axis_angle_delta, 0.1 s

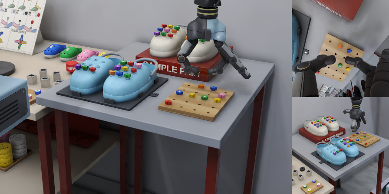R 750 -334 908, -1 0 -100, 31 -95 0, 24, tips 0 -25 158, 30 123 159, 0 23 160, -30 125 157. Camera -504 -618 1386, 86 32 -40, 36 -93 1

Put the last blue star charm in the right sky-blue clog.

position: 1.1 -2.3 -1.3; rotation: -0.02 -0.19 0.98 3.2; gripper: 2.4; thumb: 0.0 0.0 0.0; index: 0.0 0.2 -0.2; middle: 0.0 0.0 0.0; ring: 0.0 0.0 0.0
